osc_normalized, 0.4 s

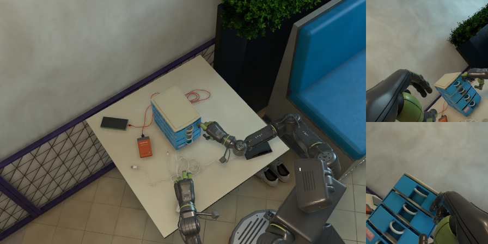R 625 -93 139, 81 5 -58, 58 3 81, 30, tips 16 16 107, 16 78 108, 6 44 74, -10 40 66, -21 39 60. L 462 216 328, 49 -46 -74, -53 52 -67, 32, tips 15 -23 124, 24 -70 125, 6 -70 125, -10 -40 66, -21 -39 60. Base. Camera 83 658 1812, 33 -38 -86, -78 -63 -2

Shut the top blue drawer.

[-0.207, 0.032, 0.109, 0.001, 0.020, 0.014, 0.36, 0.000, 0.000, 0.000, 0.000, 0.000, 0.000, 0.000, 0.000, 0.000, 0.000, 0.000, 0.000, 0.000, 0.000, 0.000, 0.000, 0.000, 0.000, 0.000, 0.000, 0.000, 0.33, 0.000, 0.000, 0.000, 0.000, 0.000, 0.000, 0.000, 0.000, 0.000, 0.000, 0.000, 0.000, 0.000, 0.000, 0.000, 0.000, 0.000, 0.000]
